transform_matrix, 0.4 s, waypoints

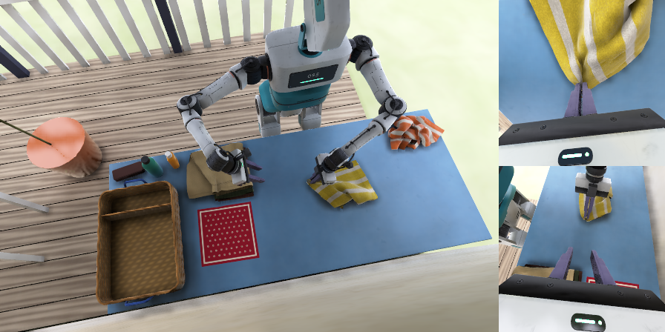R 470 -302 222, 3 58 -82, 100 -5 0, 44. L 492 -46 40, -1 -21 -98, 100 -5 0, 4. Base. Camera 850 -400 1296, -37 6 -93, 22 98 -3
right matrix: 0.036 0.999 0.029 0.470 0.817 -0.046 0.575 -0.302 0.576 0.003 -0.818 0.222; gripper: 0.044
left matrix: 0.051 0.999 -0.012 0.492 0.976 -0.052 -0.211 -0.046 -0.212 -0.001 -0.977 0.040; gripper: 0.004
base: 0.000 0.000 0.000

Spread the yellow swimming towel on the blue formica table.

right matrix: 0.039 0.999 0.029 0.470 0.817 -0.048 0.574 -0.302 0.575 0.001 -0.818 0.222
left matrix: 0.049 0.999 -0.013 0.481 0.976 -0.051 -0.212 -0.053 -0.212 -0.002 -0.977 0.037; gripper: 0.000
